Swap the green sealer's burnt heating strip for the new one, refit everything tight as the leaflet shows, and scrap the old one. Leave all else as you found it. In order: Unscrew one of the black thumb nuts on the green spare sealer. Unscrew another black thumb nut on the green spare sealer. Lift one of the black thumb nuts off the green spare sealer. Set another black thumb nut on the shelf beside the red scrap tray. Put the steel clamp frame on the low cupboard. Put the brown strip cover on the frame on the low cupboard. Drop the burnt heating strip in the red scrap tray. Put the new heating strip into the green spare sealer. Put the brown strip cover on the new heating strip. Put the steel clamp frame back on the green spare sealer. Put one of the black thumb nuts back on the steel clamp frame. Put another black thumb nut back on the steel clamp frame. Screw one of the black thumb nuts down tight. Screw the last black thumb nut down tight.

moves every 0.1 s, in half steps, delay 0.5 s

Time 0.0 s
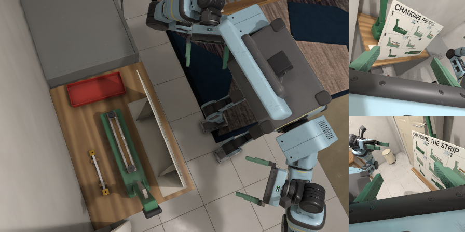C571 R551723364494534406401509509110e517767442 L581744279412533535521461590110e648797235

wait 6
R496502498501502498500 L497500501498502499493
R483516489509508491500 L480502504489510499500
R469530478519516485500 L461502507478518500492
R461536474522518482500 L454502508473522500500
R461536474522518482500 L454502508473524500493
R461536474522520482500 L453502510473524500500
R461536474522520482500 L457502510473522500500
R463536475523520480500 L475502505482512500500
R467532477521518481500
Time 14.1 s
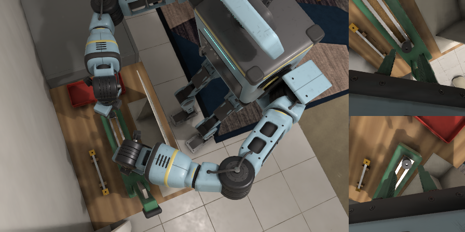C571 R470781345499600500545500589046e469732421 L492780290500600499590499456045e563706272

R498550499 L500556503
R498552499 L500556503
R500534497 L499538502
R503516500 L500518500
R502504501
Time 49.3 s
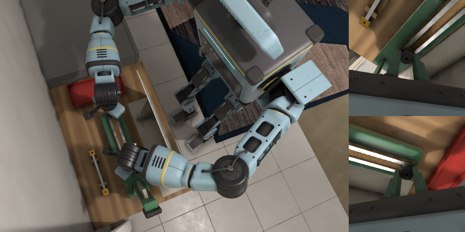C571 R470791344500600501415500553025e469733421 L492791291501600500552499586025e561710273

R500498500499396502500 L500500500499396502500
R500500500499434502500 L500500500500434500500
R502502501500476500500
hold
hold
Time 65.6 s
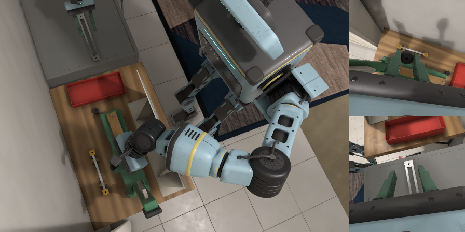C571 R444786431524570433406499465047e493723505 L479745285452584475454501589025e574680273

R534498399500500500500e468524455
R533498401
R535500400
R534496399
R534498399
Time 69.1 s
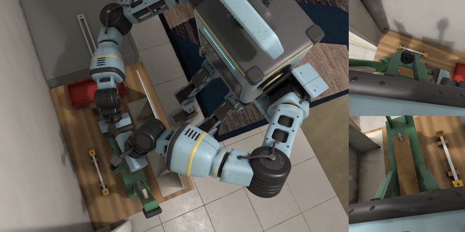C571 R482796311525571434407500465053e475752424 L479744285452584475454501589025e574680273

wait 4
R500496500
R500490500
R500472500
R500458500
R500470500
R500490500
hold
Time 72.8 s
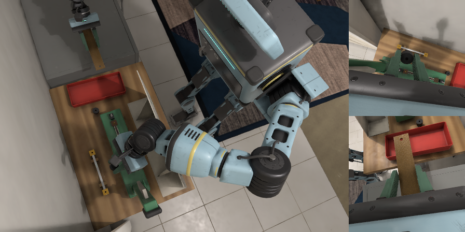C571 R448788418525571434407500464037e491727502 L479745285452584475454500589025e574680273

R499590504
R501574498e490532479
R500550500500502500515
R500524500
R500510500
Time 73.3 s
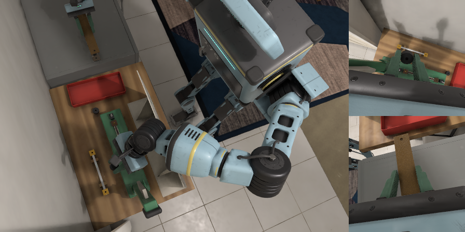C571 R442798437525571434407500464037e492727503 L479745286452584475454501589025e574680273

R497508498
hold
hold
hold
R497464498
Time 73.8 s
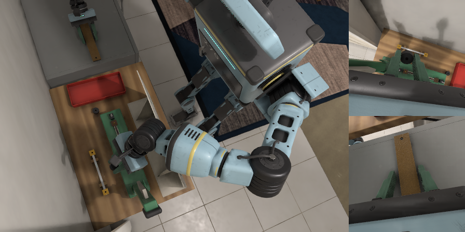C571 R442814438525570433407500465051e490735499 L479744286452584475454501589025e574680273

R497418498
R498392496502500501500
R506400495
R509418477
R513440458503500500497
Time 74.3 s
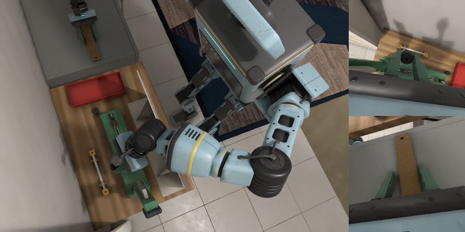C571 R442813438525570434406500465052e490735499 L479745285452584475454500589025e574680273

R521464434504498501500
R527482416505498503500
R532494405505500503500
R533496401506500502500
R532498402506500502500
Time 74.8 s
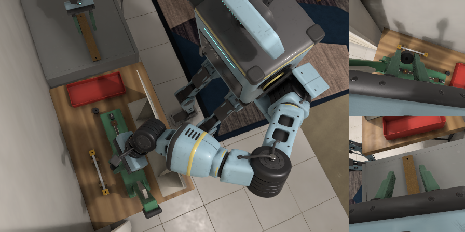C571 R443789434524571434406500465051e493724505 L479744286452584475454501589025e574680273

R531498400506500502497e467526457
R533500401
R533498401503500502500
R532500402506500502500
R532498402508500503497
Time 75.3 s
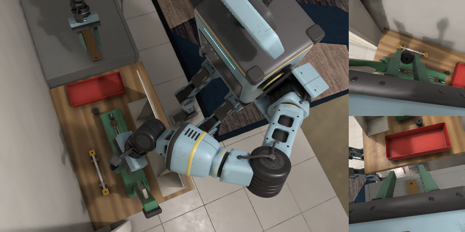C571 R450785411523575439407500464049e489727501 L479745285452584475454501589025e574680273

R532498402
R532500402505500503500
R532500402505500503500
R533498401506500502497e472510407
R532500402506500502500
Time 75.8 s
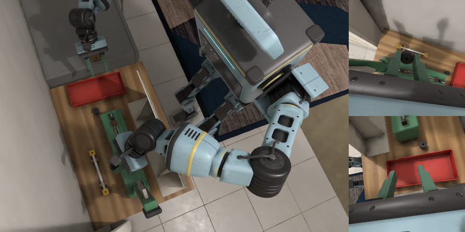C571 R458785383522579443407500464043e480735487 L479744286452584475454501589025e574680273

R530498401505500503500
R530498401505500503500
R530498409506500502500
R520500443
R507500480502500501497
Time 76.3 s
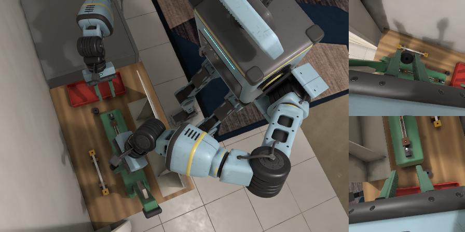C571 R467785356521582447407500464040e471741464 L479745285452584475454501589025e574680273

R497498500499502502497
hold
R502500501500500500500
hold
R500500500
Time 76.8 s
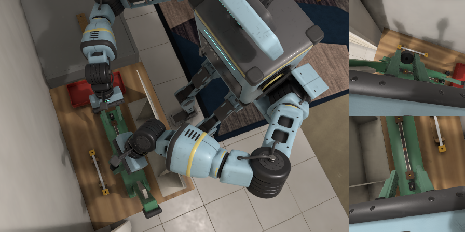C571 R473785335520585451407501464040e469742439 L479745285452584475454500589025e574680273

hold
hold
hold
R501532498
R500560497
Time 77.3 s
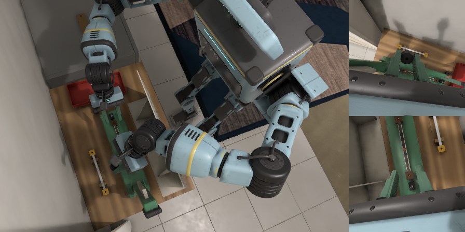C571 R473784335519585451407500464037e469742439 L479745285452584475454501589025e574680273

R501560498
R498540499
R502522501
hold
R500500500
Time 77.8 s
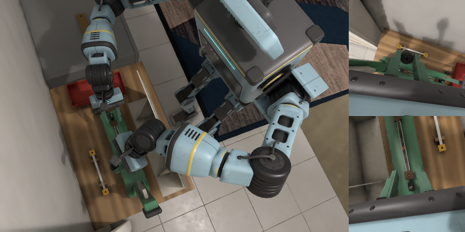C571 R473789335519585451407500464037e469743439 L479744285452584475454501589025e574680273

R498500499500500500463
hold
hold
hold
hold
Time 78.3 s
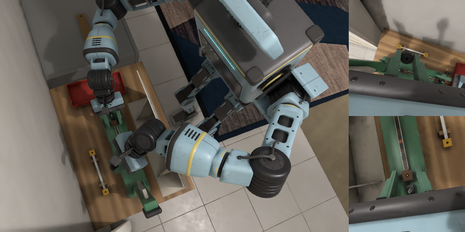C571 R473796335519585451407500464037e471747439 L479744286452584475454501589025e574680273

hold
R500474500
R498450506500502500500
R489452536500512500500
R482470571503524500500
R474482594503532500500
R472490600501534498500
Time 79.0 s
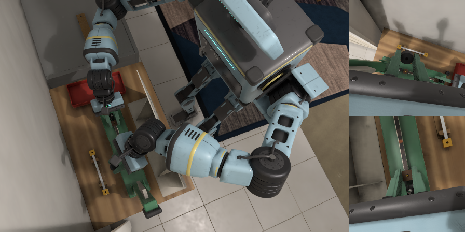C571 R473796335519585451407500464021e471747439 L479745285452584475454501589025e574680273

R475496585501534498500e511480588
R481498562502534501500
R487500547503536500500
R489506544503536500500
R490506539503536500500
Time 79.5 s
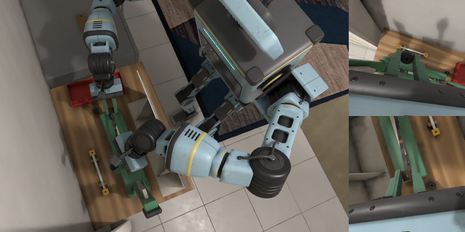C571 R469786348510585449402500480021e470742453 L479745285452584475454500589025e574680273

R492508536501538498500
R495510531501538498500
R497514529503536500500
R501518527503536500500
R503518524501536498500
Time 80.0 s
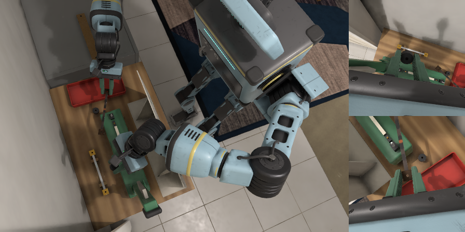C571 R465786366494586449401500513021e473739470 L479745285452584475454500589025e574680273

R505520521501538498500
R505520518501538498500
R505518513501536498500e501514488
R504518512503536500500
R504516512503536500500
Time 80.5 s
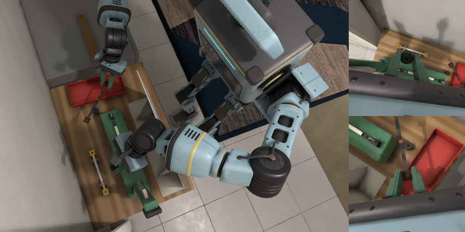C571 R464789374478587456411500546021e476741476 L479745285452584475454500589025e574680273

R505516513501538498500
R505516513501538498500
R506516512503536500500
R505518513503536500500
R505516513503534500500
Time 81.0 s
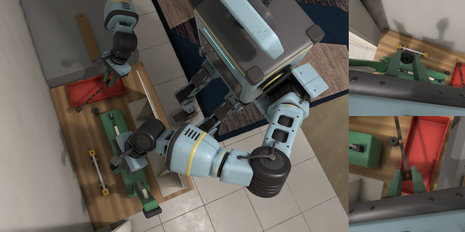C571 R465794379465587467432501574021e477745474 L479744285452584475454501589025e574680273

R504508508500522500500
hold
R500500500
hold
R500506500
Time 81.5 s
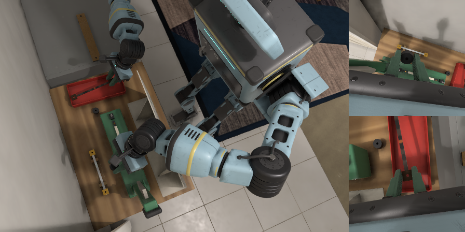C571 R466799383457588482461500592021e478752469 L479745285452584475454501589025e574680273

R500532500
R500558500e508514499
R500560500
R500546500500500500515
R501526498
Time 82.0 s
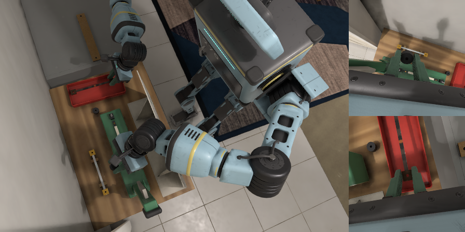C571 R467800384455588486471500596021e478754467 L479745285452584475454501589025e574680273

hold
R500500500
hold
hold
hold
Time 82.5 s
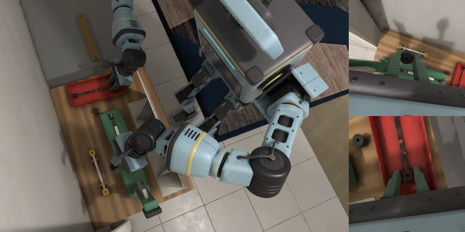C571 R467813384455588486471500596035e480757467 L479745285452584475454501589025e574680273

R500452500
R500408500
R500406497
R499424492500498500500
R494442477499486502500
R491456464498472506500e484474489
R488472450497464508500
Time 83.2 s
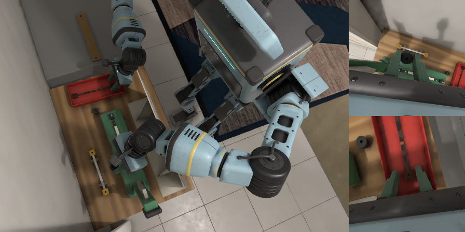C571 R467806384455588486471500596036e480757467 L479745285452584475454501589025e574680273

R488484440495464507500
R488494438495464507500
R488496440497464508500
R490498442495462507500
R490498442495462507500
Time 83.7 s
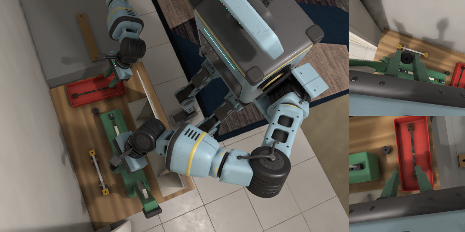C571 R466789378455587479458500591036e475749465 L479745285452584475454501589025e574680273

R490498442495464507500
R490498442495464507500
R490498442494464508500
R491498443494462508500
R493500444495462507500e492488473
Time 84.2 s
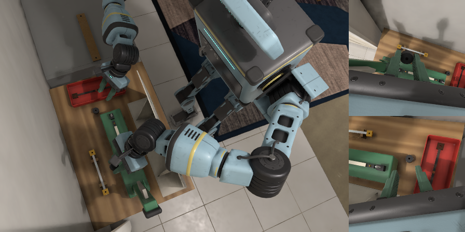C571 R462788361460583462429499571036e473748459 L479745285452584475454501589025e574680273

R491498443495464507500
R491498443495464507500
R491500443495464507500
R490498444495464507500
R492496445496464509500
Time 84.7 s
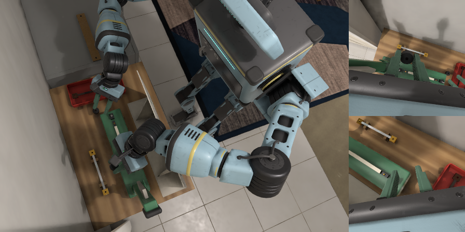C571 R459787346471579447410495542036e472747452 L479745285452584475454501589025e574680273

R493498444496462509500
R493500444495462507500
R490500442495464507500
R490504442495464507500
R491512447496464509500
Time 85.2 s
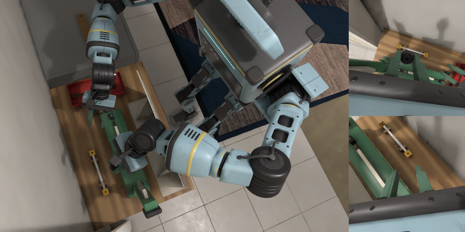C571 R456787330486576437401490510036e470744443 L479745285452584475454501589025e574680273

R494528459497468508500
R497552476497480505500
R500568490
R500548497
R498516499
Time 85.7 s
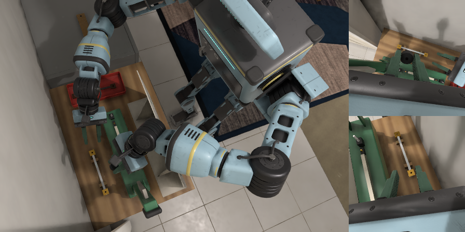C571 R454788314505574432404484476036e471743428 L479745285452584475454501589025e574680273

hold
hold
R494532498
R489560495
R492560494
